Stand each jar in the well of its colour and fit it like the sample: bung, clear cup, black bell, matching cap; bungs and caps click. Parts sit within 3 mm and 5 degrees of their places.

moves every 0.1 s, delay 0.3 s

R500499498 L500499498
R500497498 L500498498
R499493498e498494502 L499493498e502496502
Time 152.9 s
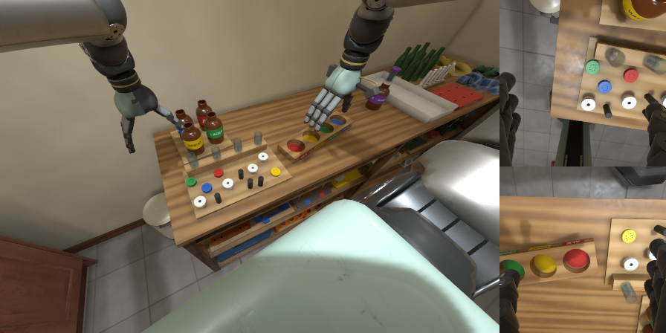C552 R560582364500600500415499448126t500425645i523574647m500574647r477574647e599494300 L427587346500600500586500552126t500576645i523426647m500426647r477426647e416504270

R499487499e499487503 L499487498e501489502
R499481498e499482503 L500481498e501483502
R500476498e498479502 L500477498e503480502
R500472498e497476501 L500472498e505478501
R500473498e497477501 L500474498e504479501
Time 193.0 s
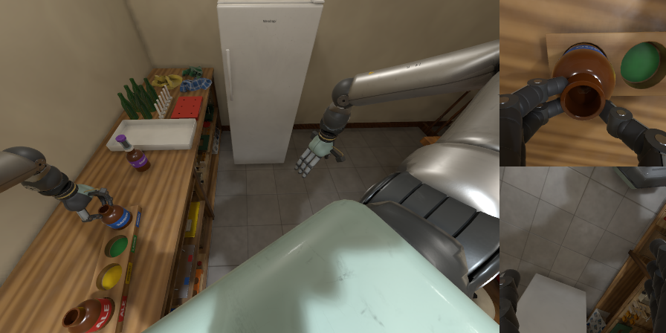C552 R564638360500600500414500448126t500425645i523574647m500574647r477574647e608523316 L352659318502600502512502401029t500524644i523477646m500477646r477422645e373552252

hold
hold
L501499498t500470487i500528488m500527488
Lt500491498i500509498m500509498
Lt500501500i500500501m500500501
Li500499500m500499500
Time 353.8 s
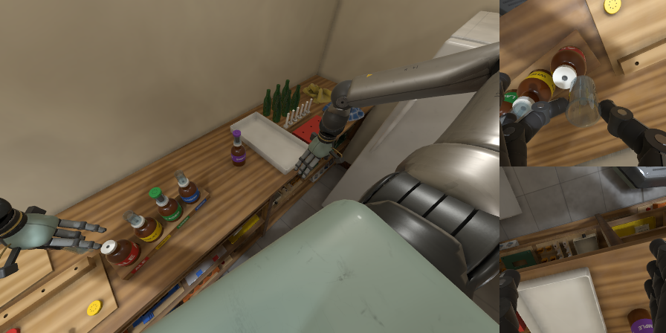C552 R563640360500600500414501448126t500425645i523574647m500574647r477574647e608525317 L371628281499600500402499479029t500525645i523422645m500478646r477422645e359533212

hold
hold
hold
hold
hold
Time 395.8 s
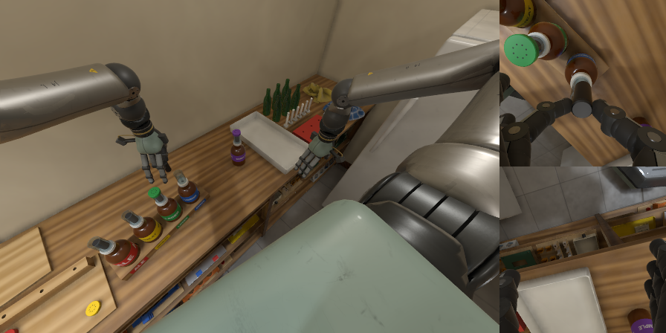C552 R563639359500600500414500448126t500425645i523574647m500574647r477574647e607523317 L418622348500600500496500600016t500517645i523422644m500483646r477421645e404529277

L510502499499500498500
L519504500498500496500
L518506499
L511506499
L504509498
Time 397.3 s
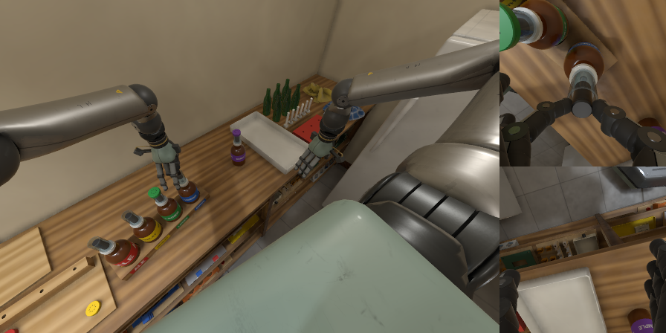C552 R563639359500600500414500448126t500425645i523574647m500574647r477574647e607523316 L425635348503600498496502600016t500517645i523422644m500483646r477421645e407538280

Lt500498499m500503499
L500500498t500501500m500499500r500499500
Lr500499500
L500498498t500501500m500499500
L497496498t500501500
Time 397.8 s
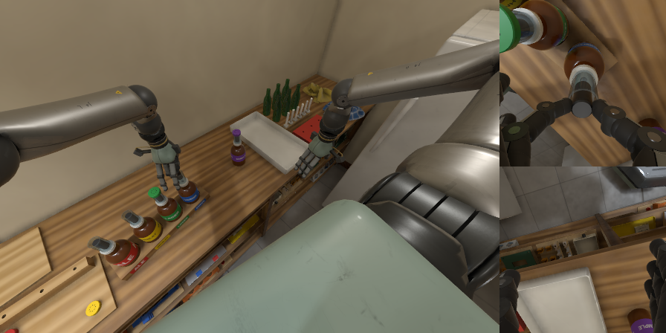C552 R563639359500600500415500448126t500425645i523574647m500574647r477574647e607523317 L425636348503600498496502600017t500517645i523422644m500483646r477422645e407538280

L486493497t500504500i500498499m500497500r500499499
L475491496t500509500i500491496m500493500r500491495
L480493496t500511500i500487493m500490500r500486492
Lt500510500i500483490m500491500r500484490
Lt500507500i500485490r500487491
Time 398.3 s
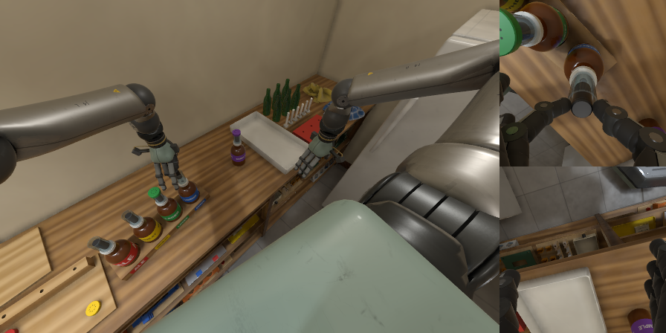C552 R563639359500600500414500448126t500425645i523574647m500574647r477574647e607523317 L421634348503600498496502600023t500520645i523421644m500480646r477420644e405537278

Li500489492r500490492
Li500493495r500493494
Lr500495496
L503500501500503500500t500503500i500498498m500497500
L511501507501510501500t500507500i500499499m500493500
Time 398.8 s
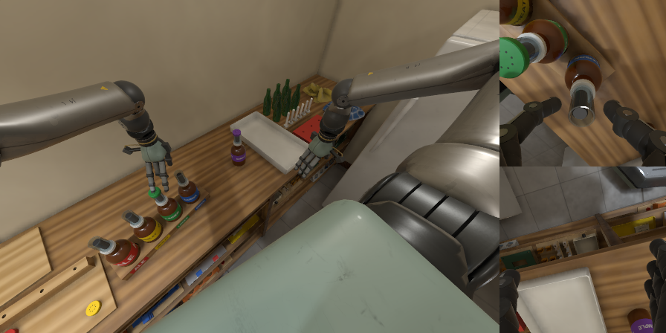C552 R563639359500600500414500448126t500425645i523574647m500574647r477574647e607523317 L418633348503600498496502600044t500531645i523400632m500470646r477401632e405536278

L517501512501514501500t500510500i500498498m500490500
L519500513501515501500t500511500m500489500
L520501513501516501500
L518501513502515502500
L513503509502511501500
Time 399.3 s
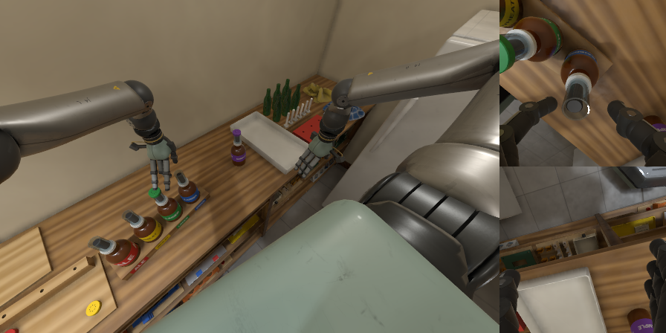C552 R563639359500600500415501448126t500425645i523574647m500574647r477574647e607523317 L423633352502600499511501599057t500538645i523399631m500463646r477397629e414537282

L505507502501506500500
L500510498
L499509498500500500500
L499505499
L499501499
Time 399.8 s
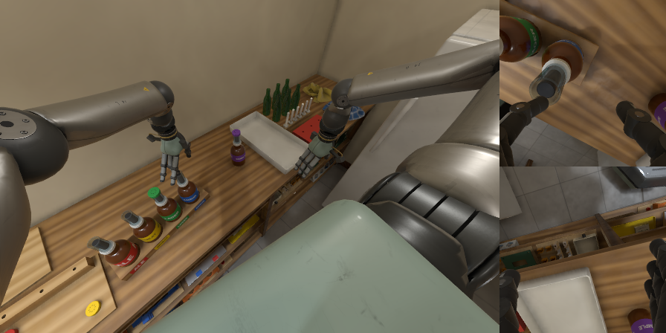C552 R563639359500600500415500448126t500425645i523574647m500574647r477574647e607523317 L430636357500600500531500595069t500544645i523399631m500457646r477397629e421540285

L499500500
L498500500
L498499499
L498497499m500501501
L499493498
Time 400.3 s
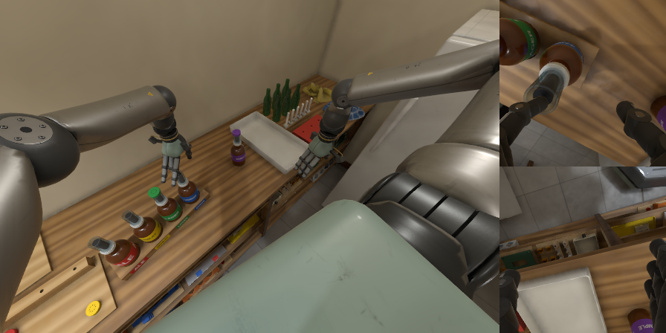C552 R563639359500600500414500448126t500425645i523574647m500574647r477574647e607523317 L429638359500600500531500595070t500544645i523399631m500456646r477397629e423542286

L500488497
L493488492
L481491483
L474494478
L475496480
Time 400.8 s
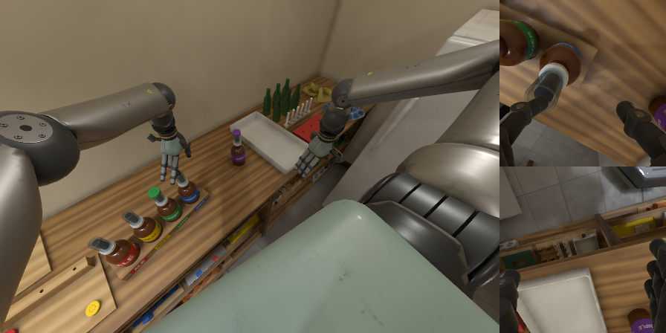C552 R563639359500600500414500448126t500425645i523574647m500574647r477574647e607523316 L429636359500600500531500595070t500544645i523399631m500457647r477397629e423540285

L483497486
L494499493
hold
hold
hold
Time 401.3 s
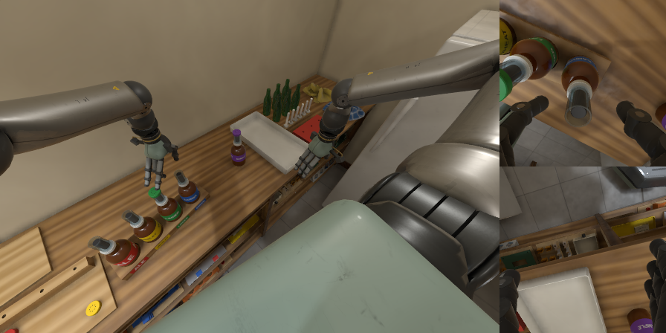C552 R563638359500600500415501448126t500425645i523574647m500574647r477574647e608523317 L419633351500600500530500595069t500544645i523399631m500457647r477397629e409534280

L494493491500499500500t500497500i500498498m500503499
L487487483t500495500m500505499
L479485474500498500500
L475487467500497500500t500495500m500505500
L471490462500496500500t500498500m500503500
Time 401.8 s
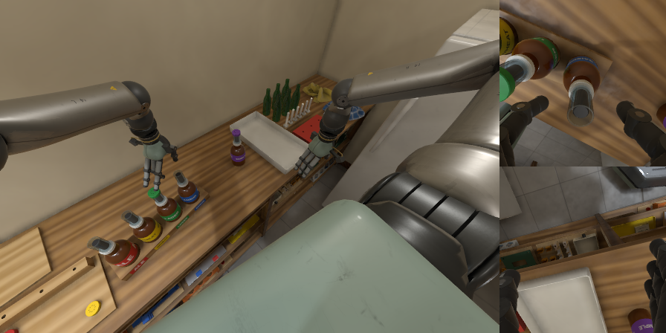C552 R563639359500600500414500448126t500425645i523574647m500574647r477574647e607523316 L417631349500600500530500595067t500544645i523400631m500458647r477397629e404532277

L468494458500496499500t500495499i500499499m500508499r500502501
L467497457500495499500t500498500i500497497m500502500r500500499e466491466
L467500457500495500500t500496500i500498498m500505500r500501500
L467500457499495500500t500500501i500496496m500498501r500498499
L466500456499495500500r500499500
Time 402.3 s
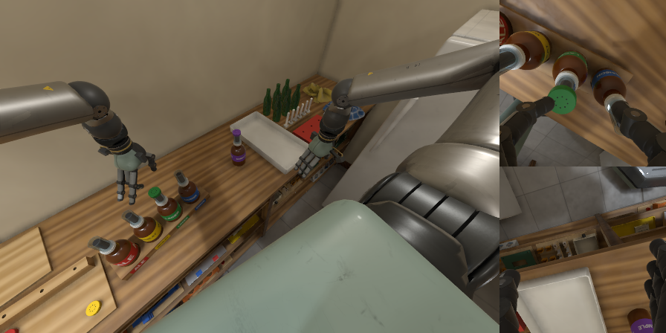C552 R563639359500600500415500448126t500425645i523574647m500574647r477574647e607523317 L404626333500600500524500597057t500539645i523400632m500464646r477398630e388526264

L467500457500495500500t500501500r500499500
L467501457500495500500
L466501457500495500500
L467503458499495500500
L467508458499495500500
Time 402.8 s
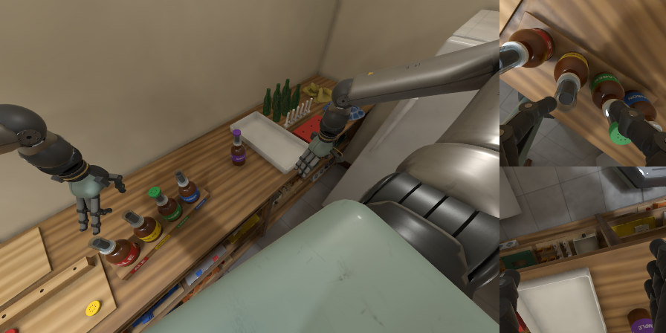C552 R563639360500600500414500448126t500425645i523574647m500574647r477574647e607523317 L384626308500600501514499599054t500537645i523401632m500465647r477397629e369524238

L468514459500495500500e485517462
L469519460500495500500
L470522460500495500500
L471522462500495500500e492522468
L470524461500495500500e494523469
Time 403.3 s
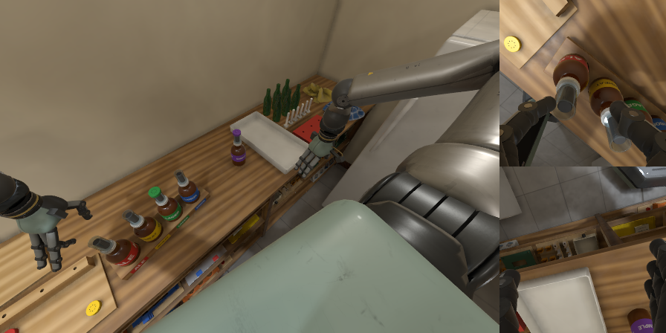C552 R563639360500600500415500448126t500425645i523574647m500574647r477574647e607523317 L367630289500600500506500600055t500537645i523401632m500465647r477397629e361528220

L470524462500495500500e496520469
L471522463500495500500e498521472
L470523462500495501500
L470524462500495501500
L471523462500495500500e501516477
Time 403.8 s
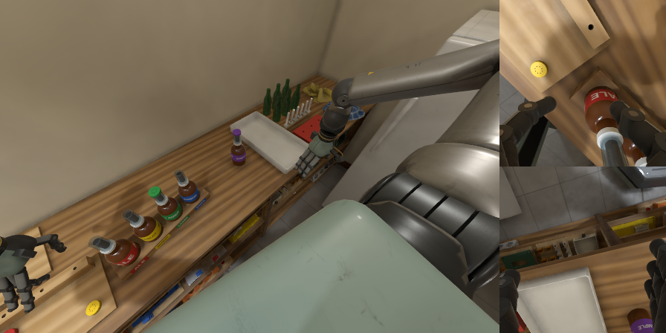C552 R563638360500600500415500448126t500425645i523574647m500574647r477574647e608523317 L351642268501600500496500600055t500537645i523401632m500465647r477397629e358539201

L471522462500495500500
L471523462500496501500
L471523463500496501500e503513487
L471522462500495500500
L471522462500495500500
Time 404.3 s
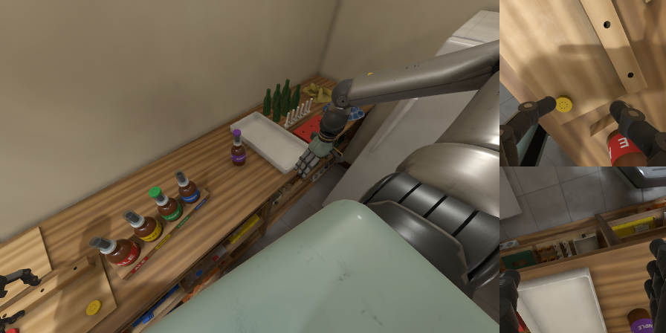C552 R563639360500600500415501448126t500425645i523574647m500574647r477574647e608524318 L334656248501600500487500599055t500537645i523401632m500465647r477397629e358549187

L471522463500496501500
L470523462500496501500
L471522463500496501500
L472522464500496501500
L473521466500497500500
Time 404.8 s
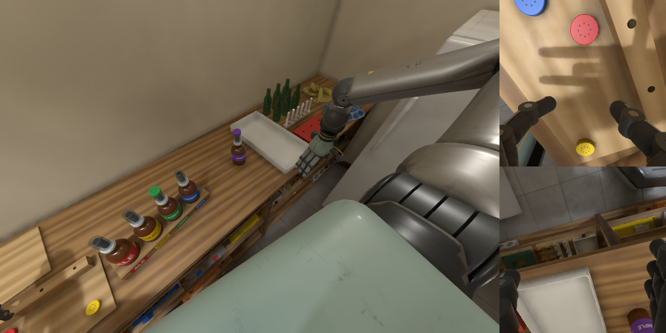C552 R563638360500600500415501448126t500425645i523574647m500574647r477574647e608523317 L316669225501600500478500597055t500537645i523401632m500465647r477397629e359555183

L475518468500497500500
L481514475
L486510481500498501500
L493505490
hold
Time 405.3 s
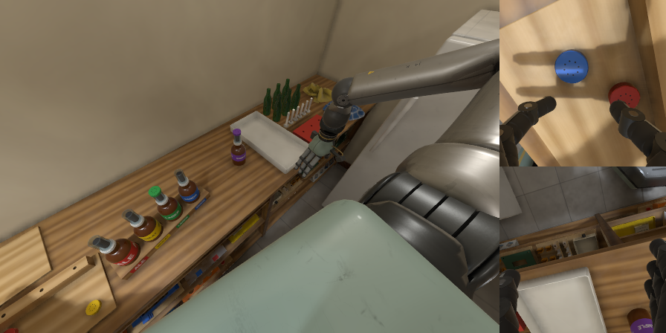C552 R563638360500600500415501448126t500425645i523574647m500574647r477574647e608523317 L301681207501600500471501596055t500537645i523401632m500465647r477397629e359563189

hold
L501498500
hold
hold
L502499500
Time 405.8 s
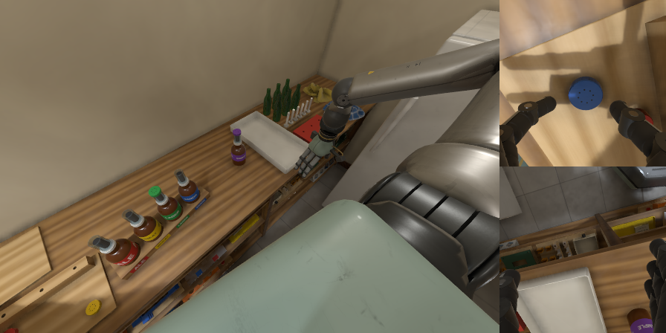C552 R563638360500600500415501448126t500425645i523574647m500574647r477574647e608523317 L298683204500600500470500595055t500537645i523401632m500465647r477397629e359565191

L502499501
hold
hold
hold
L501506500t500496500i500497497m500504500
L500513500t500495500m500505500
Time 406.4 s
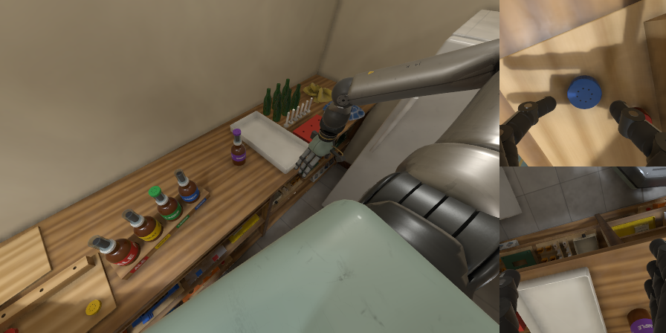C552 R563638360500600500414501448126t500425645i523574647m500574647r477574647e608523317 L298683204500600500470500595055t500537645i523401632m500465647r477397629e359565191

L500516500m500505500
L501515500t500495500m500505500
L501509500t500495500m500505500
Lt500495500m500505500
Lt500495500m500505500
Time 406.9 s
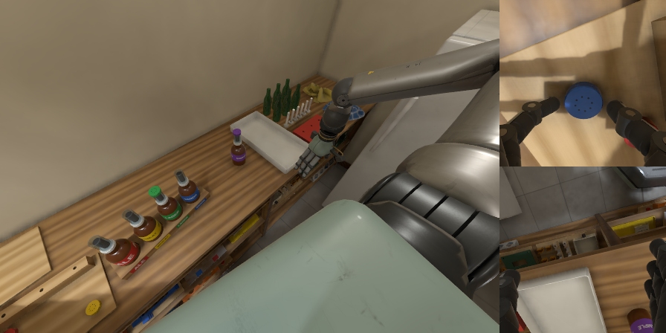C552 R563638360500600500415501448126t500425645i523574647m500574647r477574647e608523317 L298690204501600500470500595046t500533645i523401633m500470647r477397629e360571195

Lt500495500m500505500
Lt500490498i500497497m500515496r500501501
Lt500473490i500499499m500540481r500503503
Lt500459478i500502502m500556460r500506505
L502495499t500456474i500505504m500558454r500508506
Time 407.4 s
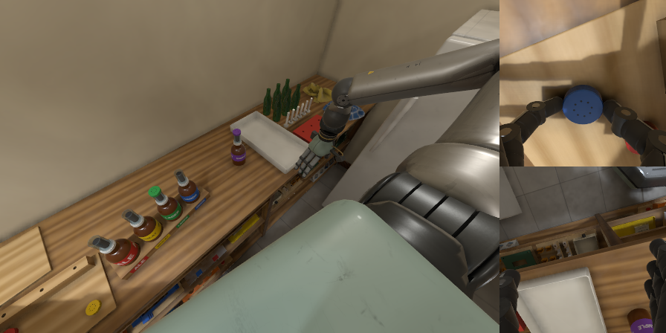C552 R563638360500600500415501448126t500425645i523574647m500574647r477574647e607523318 L298690204500600500470500595037t500529645i523401633m500473647r477397629e360571195

L504489500t500456474i500506504m500558454r500507505
L508481506i500506504r500506505
L514475514t500458475i500505503m500559454r500507504
L522472524501500499500i500507504r500507504
L528472530501500498500t500458476i500507504r500507504
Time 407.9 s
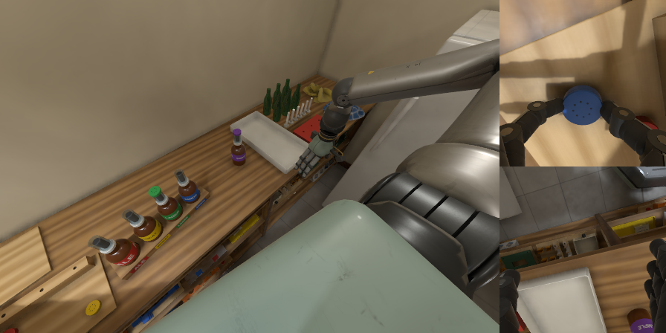C552 R564638360500600500414501448126t500425645i523574647m500574647r477574647e608523317 L299688205500600500470500595033t500526644i523408638m500475646r477406636e360569193

L531473534i500507504r500507504
L531473534500500498500i500506503r500507504
L531473534r500507504
L532473535501500498500
L532473535501500497500i500503501r500503501
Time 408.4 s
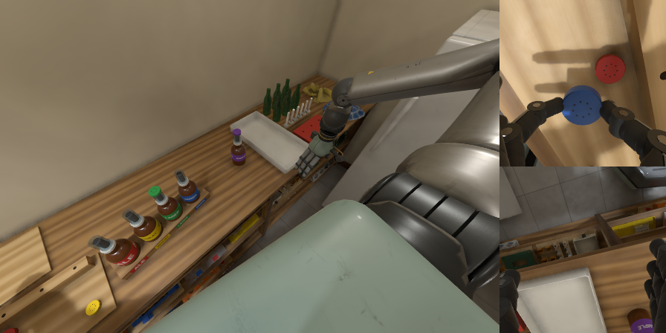C552 R563638360500600500415501448126t500425645i523574647m500574647r477574647e607523318 L312673220501600501470500595033t500526644i523416643m500475646r477416642e359558183

L532473534
L532473535500500498500
L531473534501500497500
L531473535501500497500
L531473534
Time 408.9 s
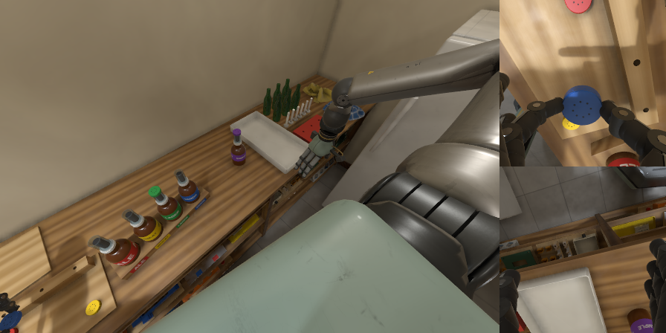C552 R563638360500600500414501448126t500425645i523574647m500574647r477574647e607523317 L331657241505600502470500595033t500526644i523422645m500475646r477422645e359553182

L532473535500500498500e496489522
L531474533501500497500
L531473534501500497500
L532473534e498485528
L531473535501500498500e500477532
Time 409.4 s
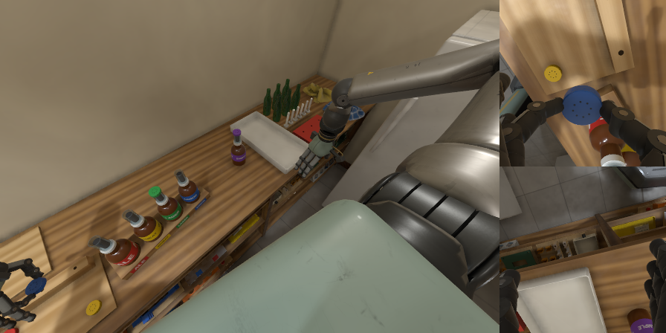C552 R563639360500600500415501448126t500425645i523574647m500574647r477574647e607524318 L348644260509600503470500595033t500526644i523422645m500475646r477422645e358549190

L531473534501500497500e501479531
L532476535e502481532
L532481535501500498500e504481534
L534487538501500497500e506485539
L535492538e507494541
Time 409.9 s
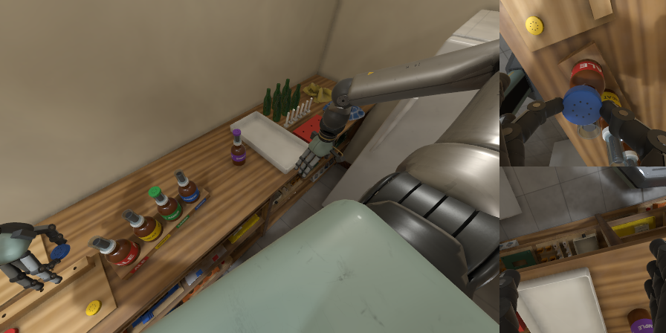C552 R563638360500600500414501448126t500425645i523574647m500574647r477574647e607524317 L363630277512599504470500595033t500526644i523422645m500475646r477422645e357541202

L535496538501501498500e508500541
L535498538501500497500e510500540
L535498539501500497500e513499542
L534498538501500498500
L534497538502500498500
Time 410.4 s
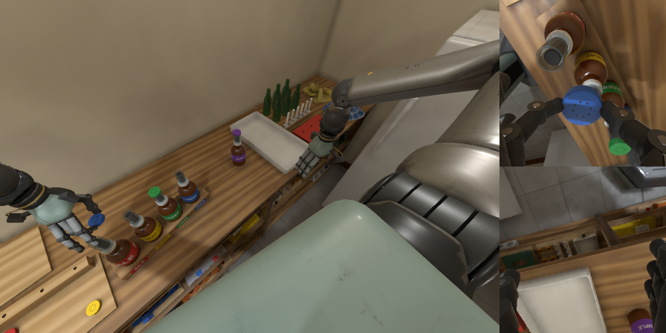C552 R563639360500600500414501448126t500425645i523574647m500574647r477574647e607523317 L382625299516599505471500596033t500526644i523422645m500475646r477422645e360535222

L535498539502500498500
L535498539501500498500
L534498538501500498500
L535500538501500498500
L534502538501500498500
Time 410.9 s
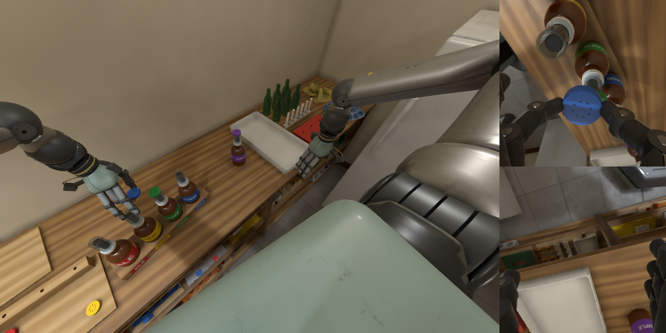C552 R563639360500600500415501448126t500425645i523574647m500574647r477574647e607523317 L401625321520598506470500596033t500526644i523422645m500475646r477422645e369535244

L532504536
L529504532502500499500e532503531
L523503525502500499500
L517502517
L509501508
